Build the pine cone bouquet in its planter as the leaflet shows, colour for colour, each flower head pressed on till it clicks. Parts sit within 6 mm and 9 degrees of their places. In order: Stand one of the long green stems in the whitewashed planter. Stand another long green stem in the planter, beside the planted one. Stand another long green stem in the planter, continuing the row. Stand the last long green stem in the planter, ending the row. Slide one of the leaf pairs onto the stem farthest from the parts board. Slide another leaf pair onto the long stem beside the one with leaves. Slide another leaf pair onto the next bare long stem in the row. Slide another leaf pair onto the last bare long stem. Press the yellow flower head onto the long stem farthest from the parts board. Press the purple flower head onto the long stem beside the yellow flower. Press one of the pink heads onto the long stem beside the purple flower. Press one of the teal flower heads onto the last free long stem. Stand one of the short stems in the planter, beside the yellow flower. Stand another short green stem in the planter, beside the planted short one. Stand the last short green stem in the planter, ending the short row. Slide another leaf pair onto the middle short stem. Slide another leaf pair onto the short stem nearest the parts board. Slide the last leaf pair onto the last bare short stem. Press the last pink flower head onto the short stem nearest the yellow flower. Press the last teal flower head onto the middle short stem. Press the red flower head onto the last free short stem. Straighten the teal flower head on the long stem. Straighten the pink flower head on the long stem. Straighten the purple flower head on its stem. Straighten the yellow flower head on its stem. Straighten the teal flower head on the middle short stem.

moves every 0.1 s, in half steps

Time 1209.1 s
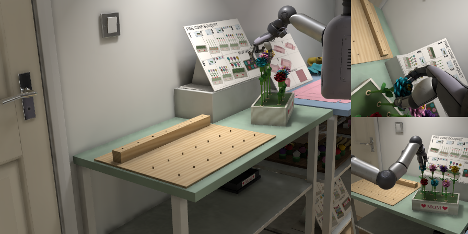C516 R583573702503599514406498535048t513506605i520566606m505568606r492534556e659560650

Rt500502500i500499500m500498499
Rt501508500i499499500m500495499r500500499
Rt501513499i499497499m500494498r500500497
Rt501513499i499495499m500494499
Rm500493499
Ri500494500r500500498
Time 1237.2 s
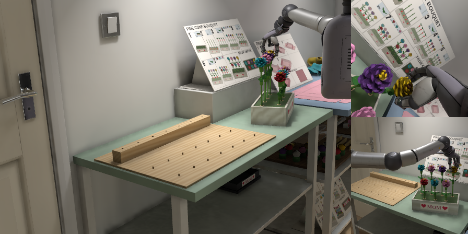C516 R601573747507599511430497571045t513508604i520566605m505565605r492535552e645542660

R500500494
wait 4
Rt500502500i500499500m500499500
R500498497t500501500i500499500m500499500
Rt500498500i500502500m500502500
Rt500497500i500503500m500503500
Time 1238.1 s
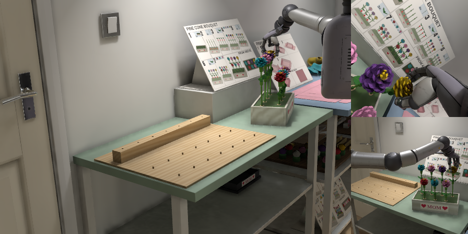C516 R601573747507599511430497571046t513508604i520566605m505565605r492535552e645543659

Rt500496500i500505500m500505500
Rt500496500i500506500m500508500r500500501
Rt500499500r500499502
Rm500504500r500499503
hold
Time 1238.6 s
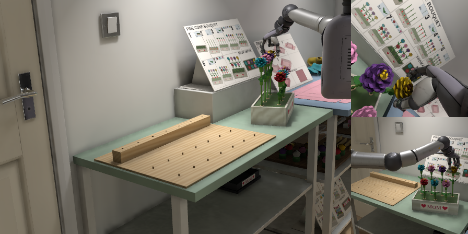C516 R601573746507599511430497571057t513504604i520574605m505574605r492534554e645543659

hold
hold
Rr500500501
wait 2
R498478496
R501456493
R514436472499500501500
R533432449496502502500
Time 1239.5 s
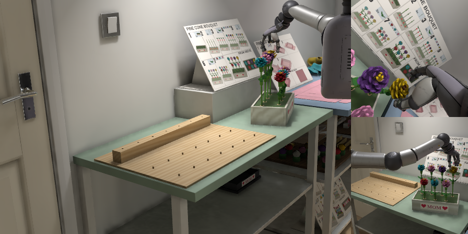C516 R601567746507599511430497571057t512504604i520574605m505574605r492534556e645542659

R555450420493504505500
R570474404492506506500
R575504395489508506500
R573526394489510506500e569584441
R569542398489508506500e562584434
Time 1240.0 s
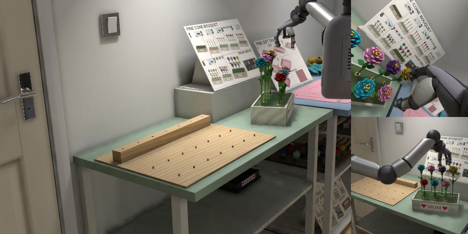C516 R613562730503600507432497574057t512504604i520574605m505574605r492534556e659556651

R565550403489506506500e554580430
R558546415490504505500e546566434
R548538425493504502500e536552441
R535526443
R525518458
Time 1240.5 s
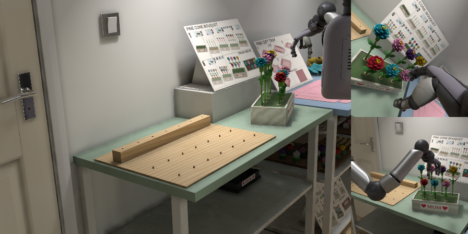C516 R627572711500600501436499577057t512504604i520574605m505574605r492534556e669570638

R514508475
R506504487
hold
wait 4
R497498500
hold
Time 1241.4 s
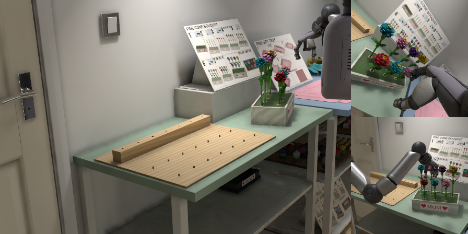C516 R629573708500600500436500577057t512504604i520574605m505574605r492534556e670571636

hold
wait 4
R492482500501496501500t500501500m500499500
R483464504503492503500
R465450509507484507500
R451450515512474508500
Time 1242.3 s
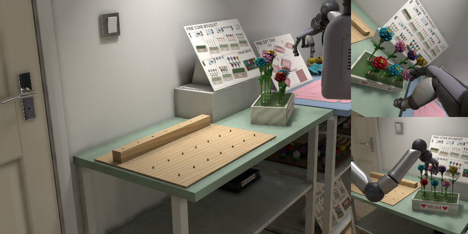C516 R627569709499600502433498574056t513505604i520574605m505574606r492534556e669569638

R441464517516466509500
R443482519518462510500e476498521
R446500516519462512500e478510513
R448514516518462513500
R453530514518462513500
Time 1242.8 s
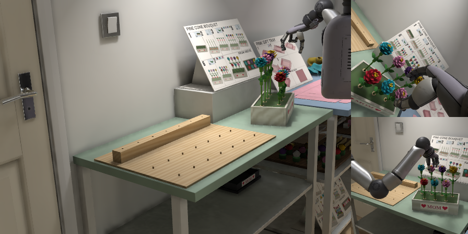C516 R615565713489599512417485554056t513505604i520574605m505574606r492534556e665569642

R455544514518464510500
R464560510515470511500
R472568507512476508500
R485564502e492530485
R492550500504492501500
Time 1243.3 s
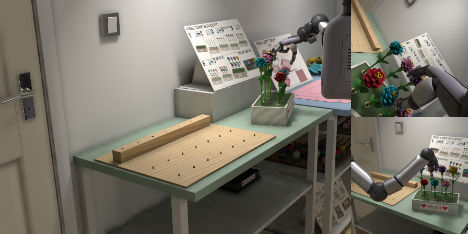C516 R608576715480596518409475534056t513505604i520574605m505574606r492534556e663573640

R496530499
R499514499
hold
hold
hold
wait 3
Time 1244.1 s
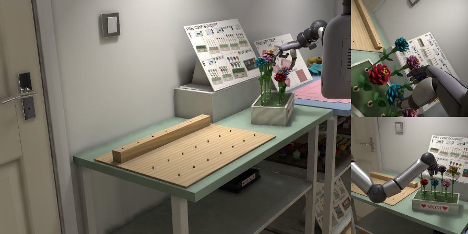C516 R608581715479596518409474532056t513505604i520574605m505574606r492534556e663575639

R500516503
R505534507
R505544507500502500500
R502540504
R499526501
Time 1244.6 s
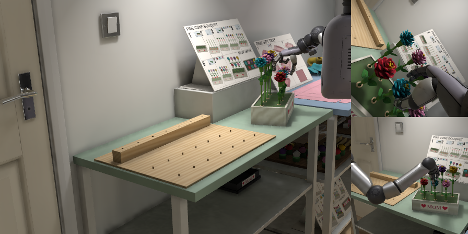C516 R608588717479596518409474533056t513505604i520574605m505574606r492534556e663577638

R499512499
hold
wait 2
Rt500505500i500494500m500495500
hold
Rt500505500i500494500m500495500
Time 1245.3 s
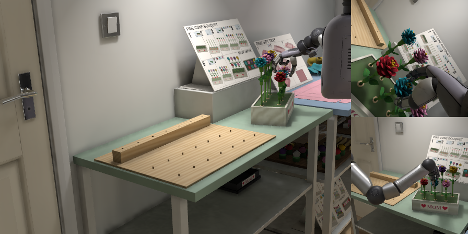C516 R608589717479596519409474533049t513508604i520569605m505570606r492534556e663577638

Rt500505500i500495500m500495500
Rt500499500i500499500m500495500
Rt500503500i500499500m500499499
Rt500508500i499497500m500498499r500500498
Rt501514499i499495500m500496499
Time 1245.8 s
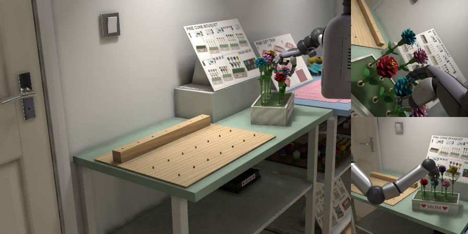C516 R608589717479596519409474533045t512510605i520567605m505568605r492534555e663577638

Rr500500497
Ri500493500m500494499
Ri500493499m500493499r500500498
Rr500500498
Ri499493499r500500498
hold
Rt500511499i499495500m500495499r500500498
R499500499t500508499m500496499r500500498
R497502500t500507499i499496499r500501498
Rt500506499m500497499
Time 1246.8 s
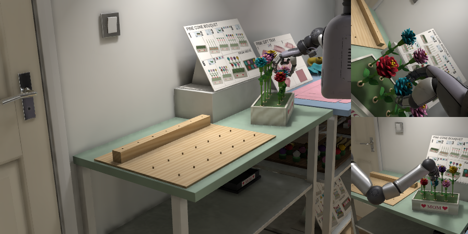C516 R608589717479596519409474533045t512510604i520567605m505567605r492534548e663577638

Rt501505500i500497500r500501500
R499500501i500498500m500498500r500500501
R500500503t501505500r500500502
R502500504t500504500
R500500503r500500502
hold
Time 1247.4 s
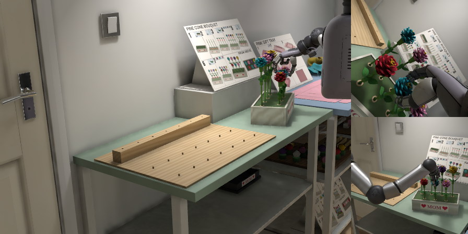C516 R609589717479596519409474533046t513510605i520567605m505568605r492535550e663577638

hold
Rm500498500
Rr500500501
hold
hold
hold
R499502501
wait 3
Rt500503500i500498500
Rt500501500i500499500m500499500
R499500499t500499500i500501500m500501500
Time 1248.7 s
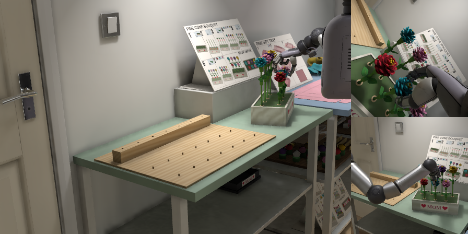C516 R609589718479596519409474533046t512509605i520568605m505568606r492535552e663576639

Rt500498500i500502500m500502500
Rt500496500i500504500m500504500
hold
Rt500498500i500503500m500503500r500500501
Rr500499502
Rr500499502
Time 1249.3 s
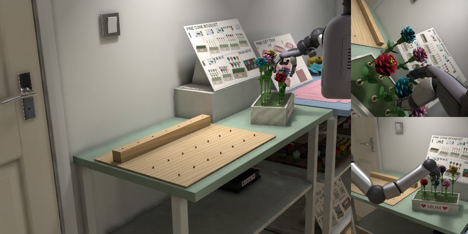C516 R609589718479596519409474533055t512505605i520573605m505573606r492534554e663576638

Rt500501500r500499502
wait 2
R499476499r500500501e493498507
R500456497500502500500
R511438494496510499500
R523436486490522493500
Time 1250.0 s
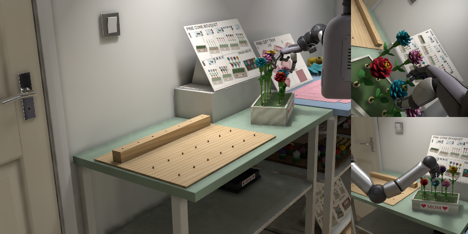C516 R609584718480596518410474534054t512506605i520573605m505573606r492533556e663575640

R533448481485532489500
R536462478484538488500
R536476478482540490500e517490493
R536484481482540490500e514492494
R536486481481538488500e512492495
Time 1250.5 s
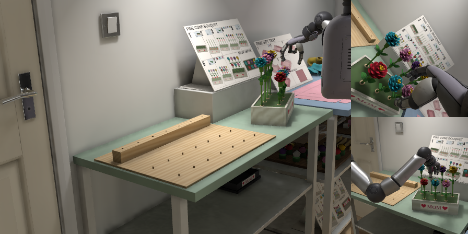C516 R617576714490599511420486558054t512506605i520573605m505573606r492534556e667572638

R537486480484536488500e512490495
R538486478485530489500
R540488477488526492500
R538488478490518493500
R533490481494512495500
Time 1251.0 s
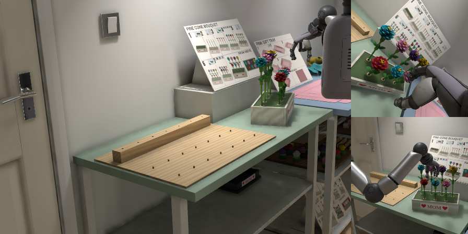C516 R626574709499600502434498575054t512506605i520573605m505573606r492534556e670571636

R519492488
R509496492
hold
hold
hold
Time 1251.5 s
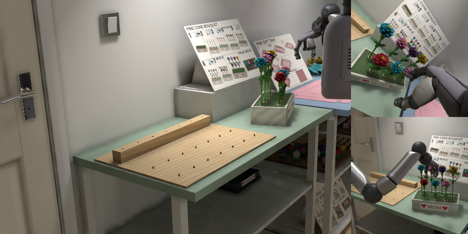C516 R629573708500600501436500577054t512506605i520573605m505573606r492534556e671570635

hold
hold
hold
hold
hold
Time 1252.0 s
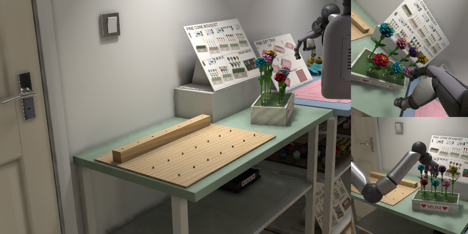C516 R629573708500600500436500577054t512506605i520573605m505573606r492534556e671570635

done
